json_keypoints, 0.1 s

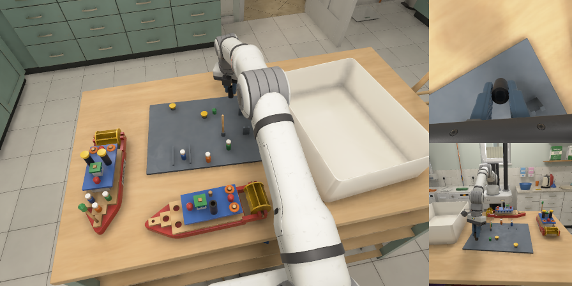R 838 -25 84, 17 -10 -98, -49 -87 0, 20. Base. Camera 49 156 796, 60 -8 -79, -18 -98 -5
{"arm": {"points": [817.3, -13.1, 201.4, 847.9, -7.3, 83.8, 828.4, -42.2, 83.8]}, "base": [0.0, 0.0, 0.000]}

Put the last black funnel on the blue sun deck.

{"arm": {"points": [784.1, -1.0, 243.1, 809.6, -3.9, 125.4, 799.8, -21.4, 125.5]}, "base": [0.1, 0.0, 0.000]}
